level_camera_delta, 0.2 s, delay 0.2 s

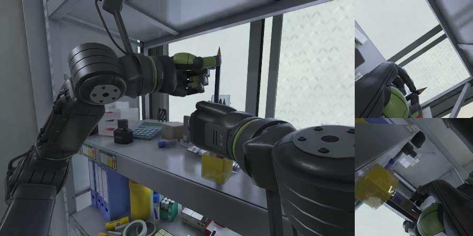R 87 56 320, 39 -9 92, -92 0 39, 32, tips 15 23 124, 24 69 125, 6 70 125, -10 43 56, -22 42 51. L 88 -64 321, 99 -10 -3, -3 1 -100, 0, tips 18 -35 106, 19 -53 108, 7 -44 65, -10 -42 58, -22 -41 53. Camera 1494, 0 14 99, 100 0 0

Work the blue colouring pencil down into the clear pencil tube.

R500500500500500500485t500511498i499495499m500495498r500500500l500500500 L499511501500500499500t500497499i500504498m500500500r500500500l501500501
